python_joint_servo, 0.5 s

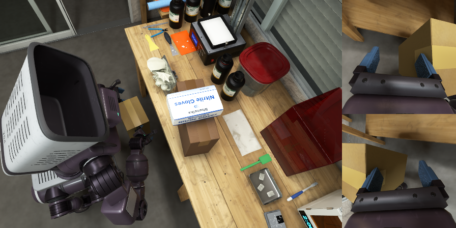R joints 50 32 -53 127 -1 -68 57, 486 35 561, 42 50 -75, 37 -86 -36, 87. L joints -7 24 8 137 21 -32 12, 426 331 569, 73 -12 -67, -3 -99 14, 87. Torso joints 12. Camera 415 -428 1898, 18 36 -91, 93 -36 5
right.servo_j([0.872, 0.553, -0.916, 2.225, -0.011, -1.185, 1.003])
right.gripper.move(0.087)
left.servo_j([-0.130, 0.411, 0.145, 2.385, 0.365, -0.552, 0.215])
left.gripper.move(0.087)
torso.move(0.012)

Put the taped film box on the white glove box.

right.servo_j([0.826, 0.494, -0.901, 2.197, 0.011, -1.168, 0.941])
right.gripper.move(0.094)
left.servo_j([-0.121, 0.382, 0.114, 2.390, 0.334, -0.586, 0.228])
left.gripper.move(0.094)
torso.move(0.029)
